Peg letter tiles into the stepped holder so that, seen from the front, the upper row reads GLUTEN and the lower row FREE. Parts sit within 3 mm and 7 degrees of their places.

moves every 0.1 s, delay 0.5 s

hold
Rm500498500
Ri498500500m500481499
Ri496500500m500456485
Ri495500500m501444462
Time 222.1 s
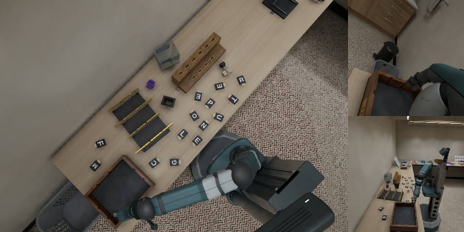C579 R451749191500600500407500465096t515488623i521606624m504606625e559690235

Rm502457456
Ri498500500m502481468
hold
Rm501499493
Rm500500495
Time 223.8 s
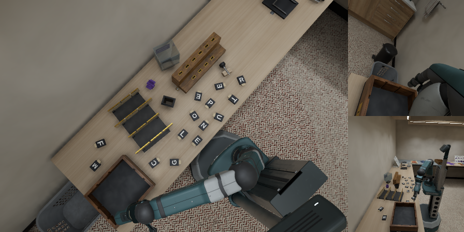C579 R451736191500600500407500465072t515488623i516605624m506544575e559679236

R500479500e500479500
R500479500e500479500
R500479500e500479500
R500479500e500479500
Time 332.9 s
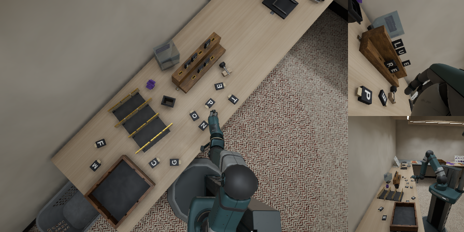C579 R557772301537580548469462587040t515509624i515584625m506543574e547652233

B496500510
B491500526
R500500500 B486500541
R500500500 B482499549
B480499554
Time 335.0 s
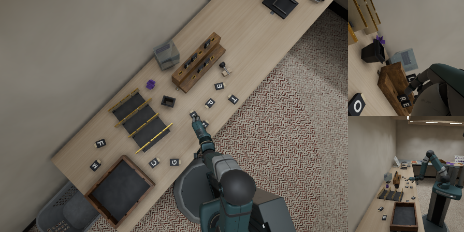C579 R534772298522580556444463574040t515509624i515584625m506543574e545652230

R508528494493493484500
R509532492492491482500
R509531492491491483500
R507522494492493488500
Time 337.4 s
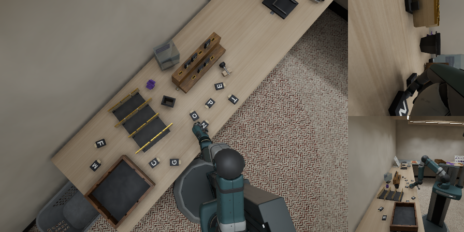C579 R542801295542577548425500566025t514519624i515574625m506543575e544670246

R500489500501500501500t502522494i503478494
R499479503502502503500t501514497i501486497m500500497
R499472508504505506500t500506499i500493499m500500497
R499468515507508511500t500505499i500494499m500500497
R498466521510510515500i501494499m500500497
R497465526511511518500t500505499i501494499m500500497
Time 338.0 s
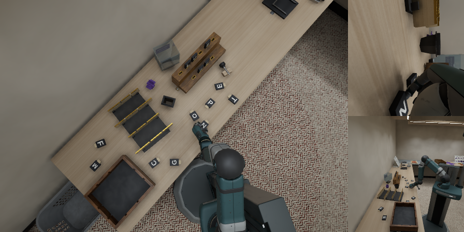C579 R542800295542577548425500566021t515521624i516571625m506543573e545669245

R498467528511511521500t500506499m500500497
R498468528511511522500t501505499i501495499m500500497
R498468528510510522500t501507499i501493499
R498468528508509522500t500506499i500495499m500501498
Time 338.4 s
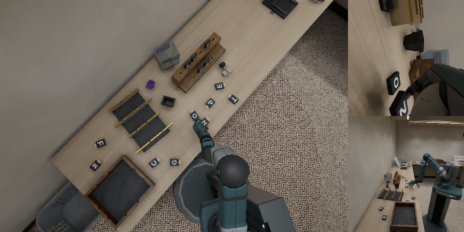C579 R541788299537578550432485572022t515521624i515572625m507544569e546661239

R498468529506508522500t500507499i500493499
R497468529505507522500t500506499i500494499
R497468528504507522500i501494499
R498468528503506521500
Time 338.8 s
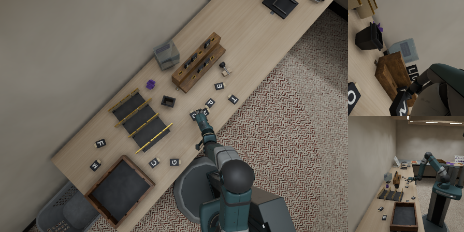C579 R539773312521579558455455577022t515521624i515572625m507544565e548658236

R498468528501506521500
R498471526500505520500
R498475522499504517500
R499482516499503512500
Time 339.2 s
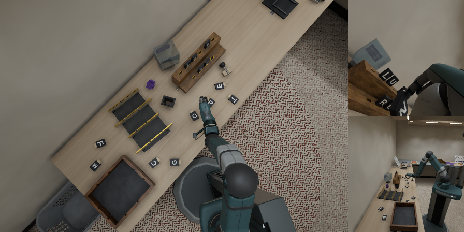C579 R537759324501578563482438577022t515521624i515571625m507545564e549655234

R500489509499502507500
R500495504500501503500
hold
R500500500
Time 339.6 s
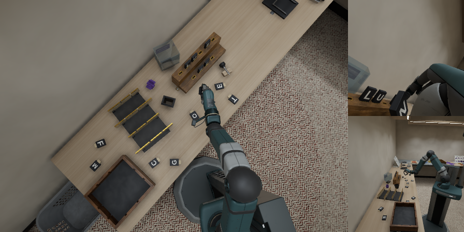C579 R535746336483575564508437577022t515521624i515571625m507545564e550652231

hold
hold
B500500506
B500500517
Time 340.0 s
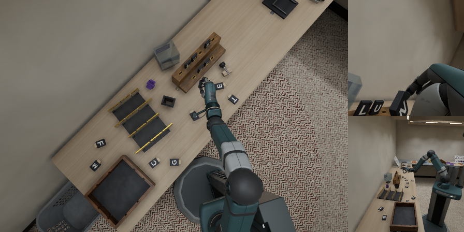C579 R535742340477574564516439577022t515521624i515571625m507545564e550652231

B500500530
R499500500 B500500542
B500500552
R499500499500500500500 B500500560
B500500567
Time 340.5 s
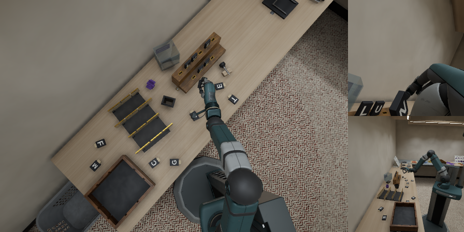C579 R532742339476574563515438577022t515521624i515571625m507545564e549652230

B500500573
R499499500 B500500576
B500500577
B500500576
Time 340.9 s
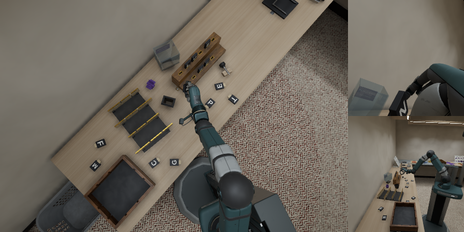C579 R508742332467574559503439579022t515521624i515571625m507545564e541652227

B500500574
B500500569
R500500500 B500500562
B500500553
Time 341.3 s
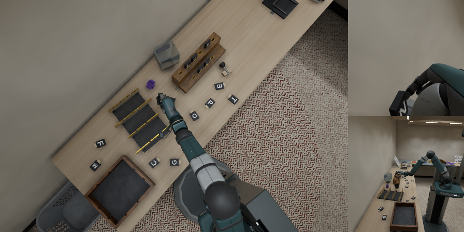C579 R475742314454574550485439577022t515521624i515571625m507545564e531652219

B500500544
R501500500 B500500533
B500500521
B500500509
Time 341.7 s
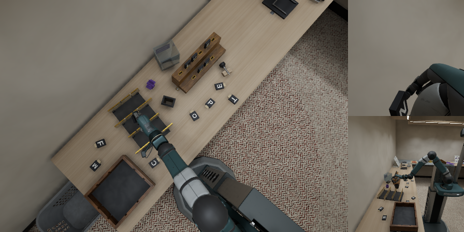C579 R448742291445574539469438572022t515521624i515571625m507545564e524652210

R500500501 B493500502
B480500499
B464500499
B452500499
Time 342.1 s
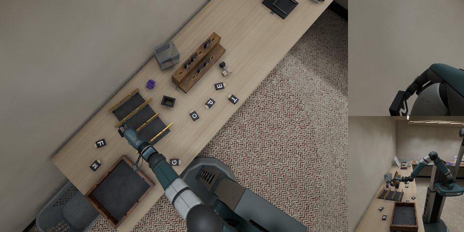C579 R438742278441574533461438569022t515521624i515571625m507545564e521652205

B446500499
B444500499
B447500499
B455500499
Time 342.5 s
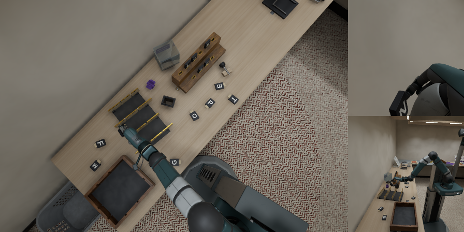C579 R441742284441574533461438569022t515521624i515571625m507545564e525652212

B467500500
B482500500
B495500497
B501500490
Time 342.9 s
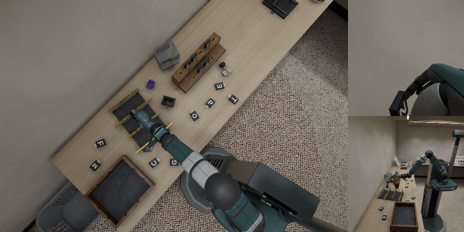C579 R454742305441574533461439569022t515521624i515571625m507545564e538652233

B501500478
R502500502 B500500466
B500500455
B500500447
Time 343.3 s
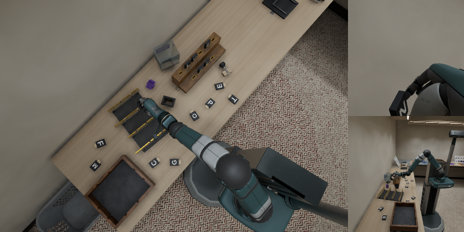C579 R460742313441574533462439569022t515521624i515571625m507545564e543652241

R500500499500500500500 B500500438
R501500501 B500500432
B500500426
B500500424
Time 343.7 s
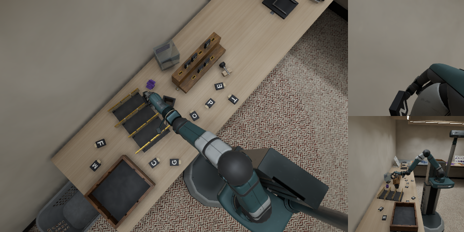C579 R470742325445574539468438572022t515521624i515571625m507545564e545652245

B500500423
B500500423
B500500425
B500500429
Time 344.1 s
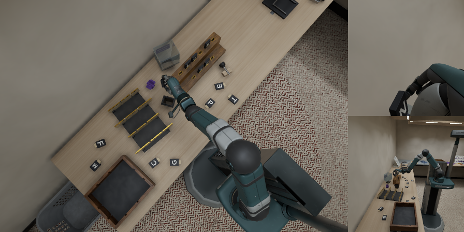C579 R495742348454574549484438577022t515521624i515571625m507545564e553652254

B500500435
B500500442
B500500451
B500500461
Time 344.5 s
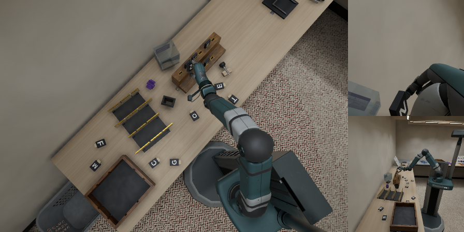C579 R528742366467574559502439579022t515521624i515571625m507545564e563652261

R499500500 B500500472
B500500483
R499500499
hold
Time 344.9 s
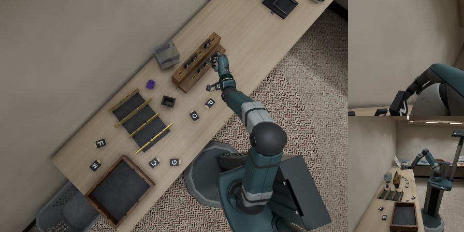C579 R557742375478574564516439577022t515521624i515571625m507545564e572652266

R500499500
hold
hold
R500502504500501502500
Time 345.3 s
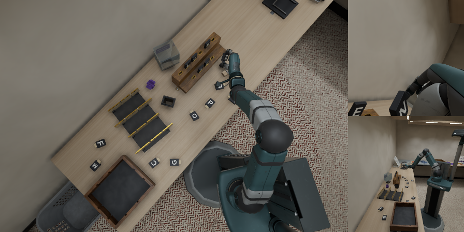C579 R566742377481574565521439576022t515521624i515571625m507545564e575652267

R499505510499501506500
R499508519497503510500
R500510528496504514500
R500514536495506518500t500507499i501493498
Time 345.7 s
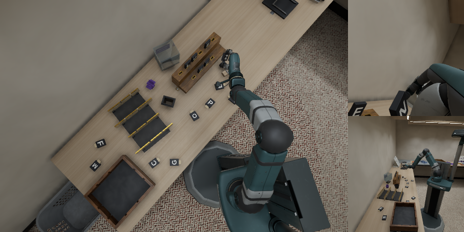C579 R565742377481574565520439576022t515521624i515571625m507545564e575652267

R500516541493507521500t500508499i501491498m500500499
R500517544491508522500t500510499i501490498
R500516544490508521500t500513497i501487497
R500516542490509520500t501516497i502486497
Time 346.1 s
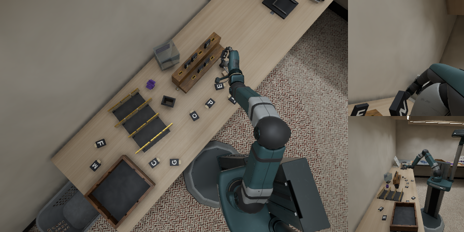C579 R565745384473573563532445578022t515521624i515571625m507545564e575657272

R500516540489509519500t501516496i502485496
R498517536491508516500t501515497
R496516529493506511500
R494514521496503506500t502514497i502486497
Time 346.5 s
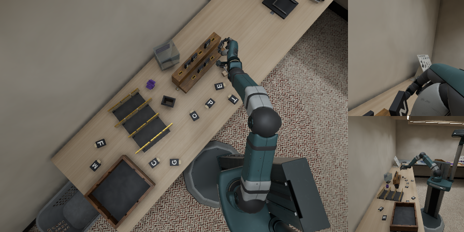C579 R563752403457570557554470579022t514521624i515571625m507545563e575670282

R494512513498501503500
R495509507
R497505504t501509498i500491498m500501499
R499502502t501505499i500495499
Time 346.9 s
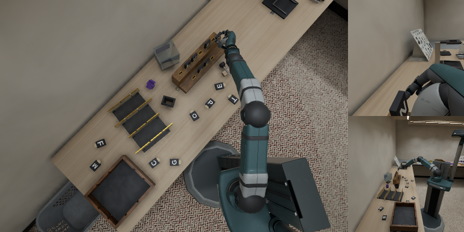C579 R561760418447566552567495574021t514521624i516571625m507545563e574686290

hold
Rm500500501
Rt501507499i500493499
Rt501508499i500492499
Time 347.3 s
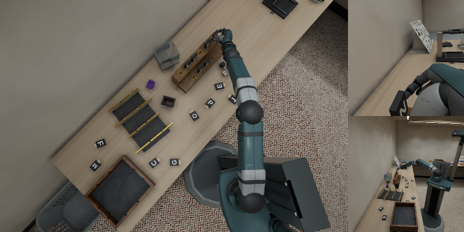C579 R559764422445566551567499574022t514521624i516571625m507545563e573694293

hold
R499501499500500501500m500500499
R499503499499501501500
R500504500499501501500
R501505501500501501500
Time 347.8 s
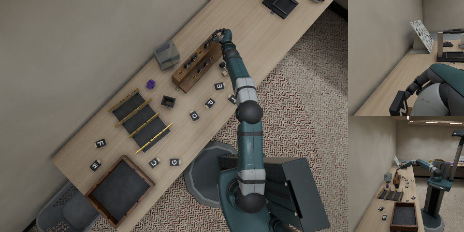C579 R559764423445566551567498574023t515521624i515571625m507545563e573695293

R501507500t501507499i501493498m500500501
R500508500i501494499
R500508500
R500506500i501493499
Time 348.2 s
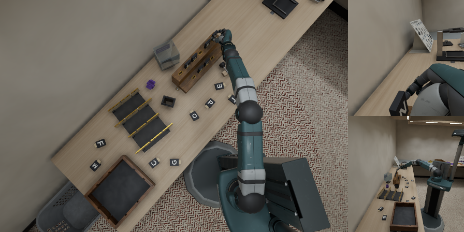C579 R558765422445566551568500574023t515521624i515571625m507545562e573695293

R500504500
R500502500
hold
hold
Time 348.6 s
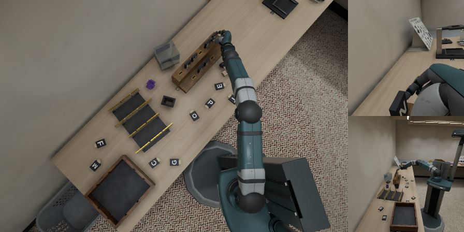C579 R559768423444565552568500573023t515521624i515571625m507545563e573698294

hold
R499500499t500505499i500495499
Rt500502500i500498500
Rt500499500i500501500
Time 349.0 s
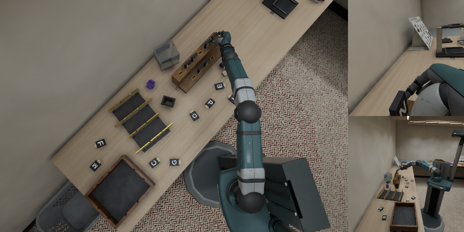C579 R559769423444565552568500573023t515521624i515571625m507545563e573698294

Rt500497500i500503500
Rt500495500i500505500
R501499499
R503495497i500502500
R505491494500501500500
R508489488
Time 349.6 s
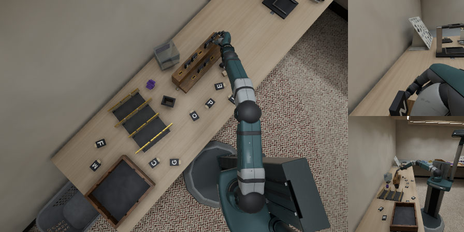C579 R558769422444565552568500573025t515519624i515573625m507545563e573698294

R510488482499501499500t500495500i500506500m500499502
R509490473t500494500i500507500m500499505
R507495463498499498500m500500506
R504501454497498496500t501497500i500503500m500500506
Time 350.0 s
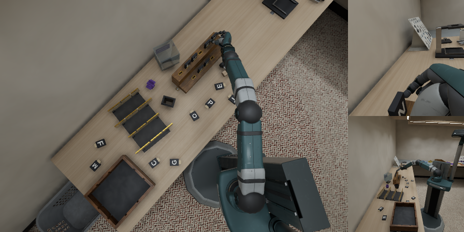C579 R560768421445565552568500573031t515515624i515577625m507545563e573695293

R501506447496497496500m500500505
R500509444496497496500m500499505
R500510443496497496500
R500510443496497496500
